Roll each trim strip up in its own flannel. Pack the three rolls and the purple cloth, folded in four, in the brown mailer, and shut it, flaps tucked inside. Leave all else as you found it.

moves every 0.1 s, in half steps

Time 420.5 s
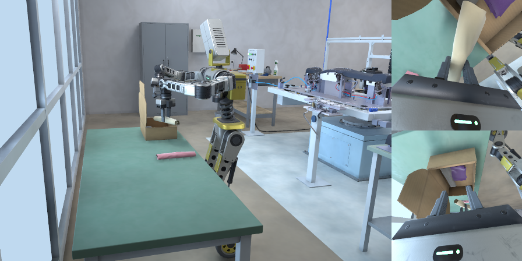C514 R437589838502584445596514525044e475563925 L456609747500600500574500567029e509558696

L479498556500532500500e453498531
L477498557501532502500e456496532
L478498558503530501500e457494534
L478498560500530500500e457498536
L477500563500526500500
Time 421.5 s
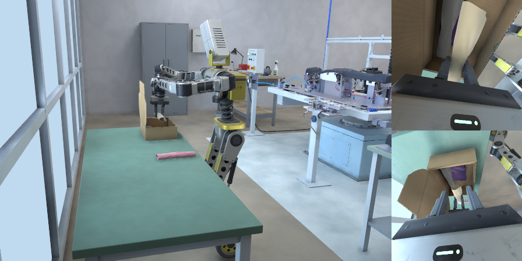C514 R436589838502584445596514525044e475563925 L442612784496600498595505530029e483559721

L477526557499510504500
L482532540499506504500
L486540526e491514524
L491548518501502502500e494514519
L493544511e499520511
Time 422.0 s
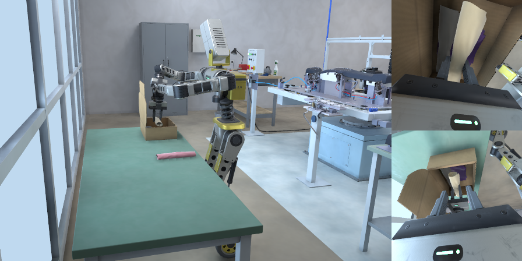C514 R436589838502584445596514525044e475563925 L438623792493600498596507526029e479563731

L498536505e500516506
L498518501e501510502
hold
hold
hold
L500510500
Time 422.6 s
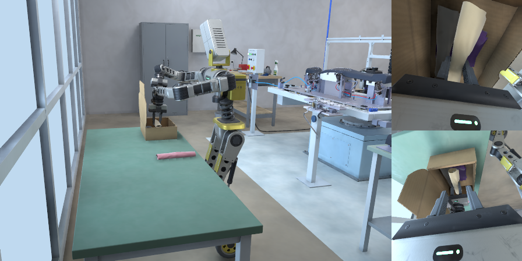C514 R436589838502584445596514525044e475563925 L437626793493600498596508526029e479566732

L500520500499500498500
L500532500
L500536500
L500534500
L501530502
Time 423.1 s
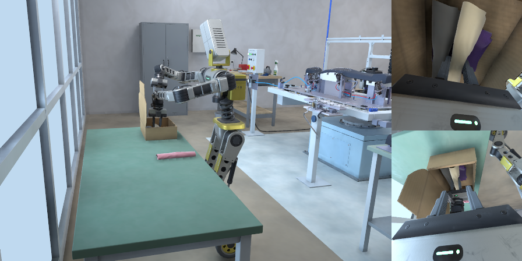C514 R436589838502584445596514525044e475563925 L437634793494600498596507526029e479570734

L503526501
L504522501
L504514501
L504508501
hold
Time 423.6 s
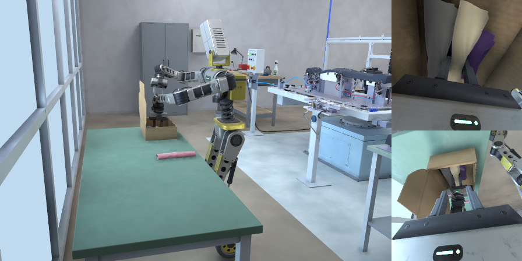C514 R436589838502584445596514525044e475563925 L438639793493600498596507526029e480572734

L500502500
hold
L500500500
L500500500500500500514
L500500500500500500513
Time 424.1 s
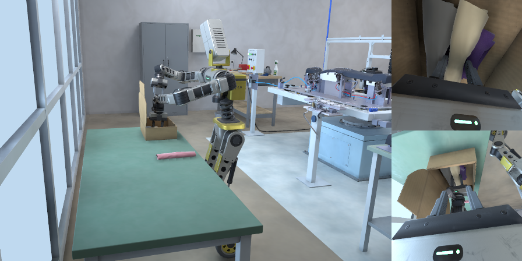C514 R436589838502584445596514525044e475563925 L438640793493600498596507526043e480572734

hold
hold
hold
hold
L502478499
L502458499
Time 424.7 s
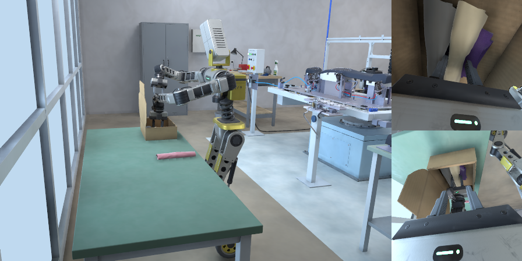C514 R436589838502584445596514525044e475563925 L438637793493600498596507526042e480572734

L500450500
L503454501
L501470502e497480497
Le499488498
hold
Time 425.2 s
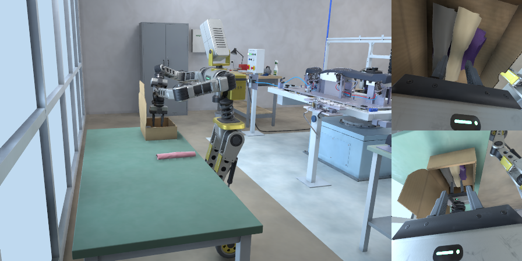C514 R436589838502584445596514525044e475563925 L439629793493600498596507526042e479567733

hold
L504478492501500497516
L507452485502500495500
L512434473504500492500
L517430463503498490500
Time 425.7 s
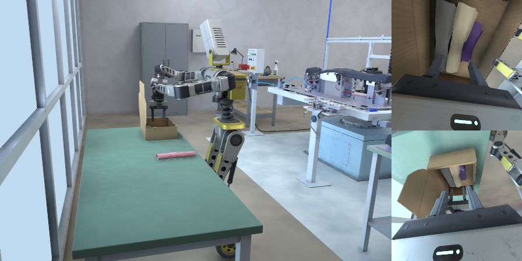C514 R436589838502584445596514525044e475563925 L441618789497600500597502526058e480563729

L519446451502488493500
L519472445501476496500
L521486438499470498500
L522488433499468498500e536490445
L523490426499468498500e543488441
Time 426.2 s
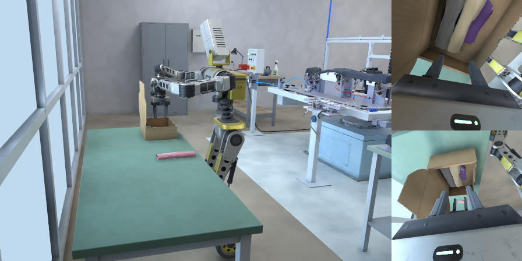C514 R436589838502584445596514525044e475563925 L446611773500600501588500548058e488559715

L524492422500468500500
L523492418500468500500
L525492418499468498500
L526496417499468498500
L525498418500470500500
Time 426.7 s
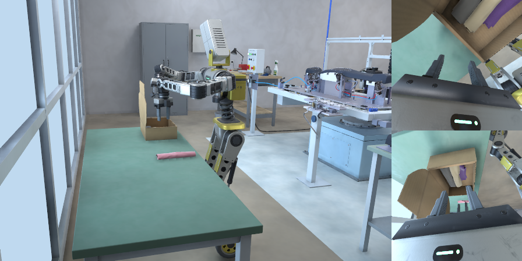C514 R436589838502584445596514525044e475563925 L453609750500600501569500572058e502558700

L525498418500470500500
L523498420499468498500
L524500422499468498500e559492469
L524502422498468501500e557490474
L523506420498468501500e561492475
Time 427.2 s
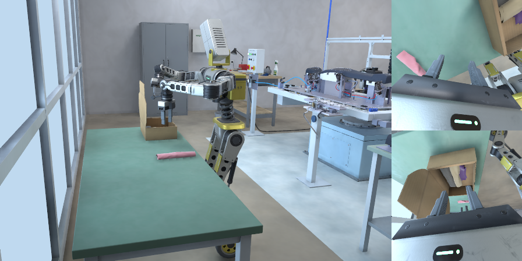C514 R436589838502584445596514525044e475563925 L460609729500600500545500589058e519557691

L523510420500468500500
L523512418500468500500
L525516418500468500500
L525518419500468500500
L524520422500468500500
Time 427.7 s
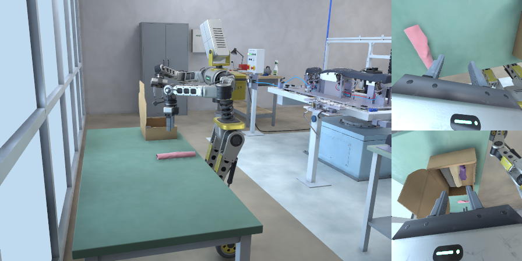C514 R436589838502584445596514525044e475563925 L466614707500600501516499599058e535556687

L521522427500468500500
L521522432499470498500
L518524437499470498500
L517524444498470501500
L517526450498474501500
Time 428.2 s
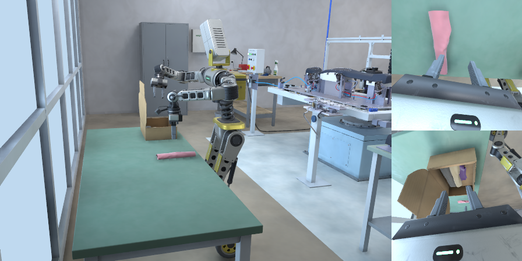C514 R436589838502584445596514525044e475563925 L471620689500600500488500599058e543557686

L512528456500480500500
L510532463500484500500
L510534467500486500500
L509530476498490501500
L506522485498494501500
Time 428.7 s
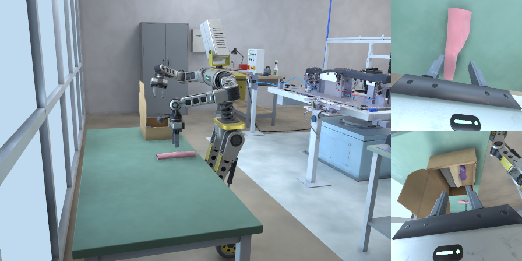C514 R436589838502584445596514525044e475563925 L474628681500600500475500597058e545558686

L502512493
hold
hold
hold
L501506497500498500500
L501516496
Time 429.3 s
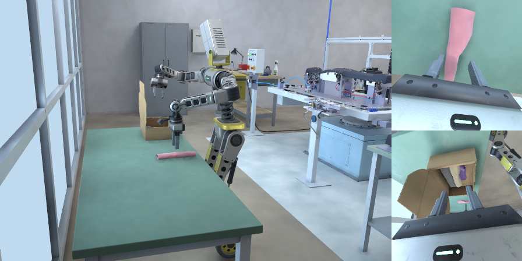C514 R436589838502584445596514525044e475563925 L474630680500600500473500596058e545558686

L502524493502498499500
L502530493500496500500
L502530495
L501528497
L499528498
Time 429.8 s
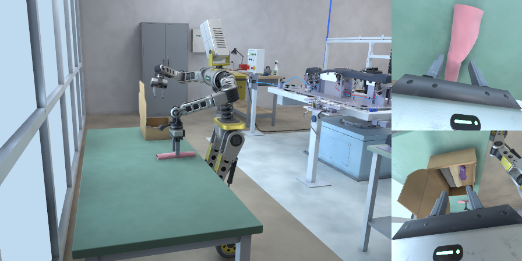C514 R436589838502584445596514525044e475563925 L475638679500600500472500596058e543560686

L499526498
L500520500
L502514499
L500506500e496494499
hold
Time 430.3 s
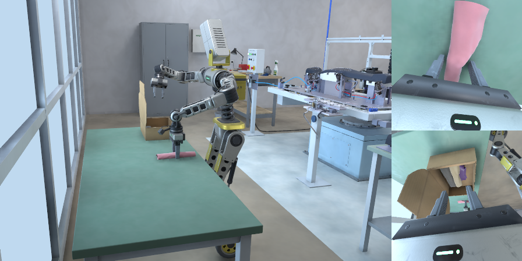C514 R436589838502584445596514525044e475563925 L475642678500600500472500596058e542561686

hold
hold
L500500500500500500493
hold
L500500500500500500493
L500500500500500500493
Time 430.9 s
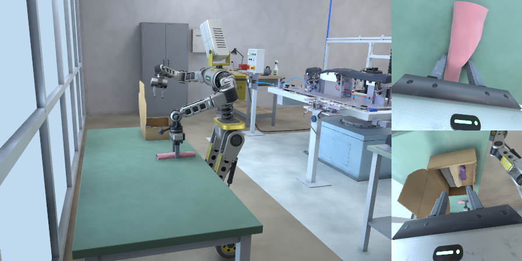C514 R436589838502584445596514525044e475563925 L475642678500600500472500596047e542560686

L500500500500500500493
L500500500500500500493
L500500500500500500493
L500500500500500500493
L500500500500500500493
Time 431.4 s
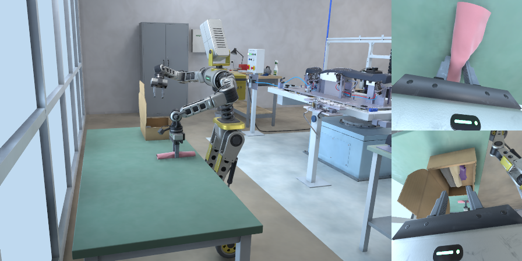C514 R436589838502584445596514525044e475563925 L475642678500600500472500596031e542560686

hold
L500500500500500500493
L500500500500500500493
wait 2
L500488500
L500474500
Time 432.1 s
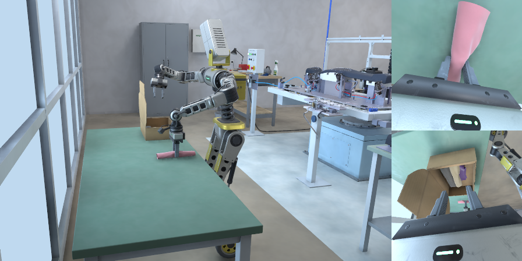C514 R436589838502584445596514525044e475563925 L475640678500600500472500596030e542560686

L498460501
L499452503502502499500
L499448504502508499500
L499450509500516500500
L496454520500522500500
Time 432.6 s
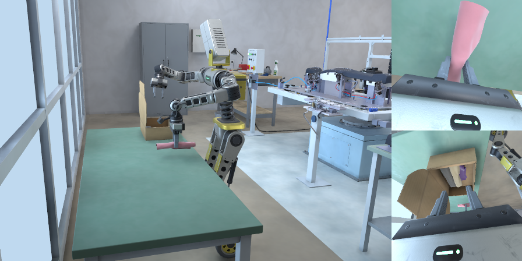C514 R436589838502584445596514525044e475563925 L474627680500600500480500598030e545557686

L492454532500528500500
L488456546500530500500
L487456555500530500500
L485460562501530497500
L485464567501530497500
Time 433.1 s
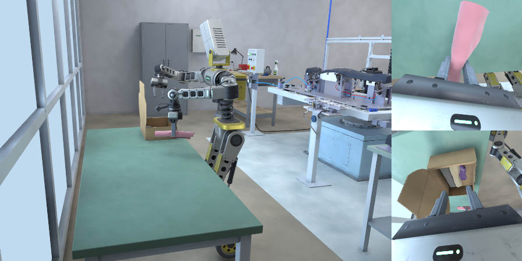C514 R436589838502584445596514525044e475563925 L471615694500600500508500600030e543556686

L485472567500530500500
L486478564500530500500
L485484562502530499500
L487488561502530499500
L487492560500530500500e470496504
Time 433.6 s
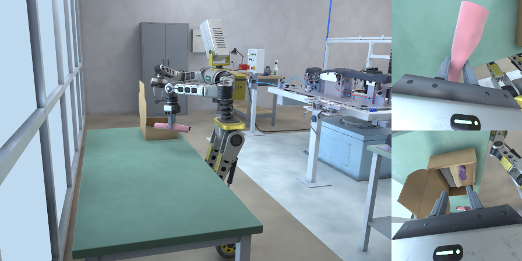C514 R436589838502584445596514525044e475563925 L467611711500600500535500594030e536556686

L488492557500530500500e468492505
Re500496500 L487492560500530500500e464498506
L487494560500530500500
L487496561502530499500
L485496562502530499500
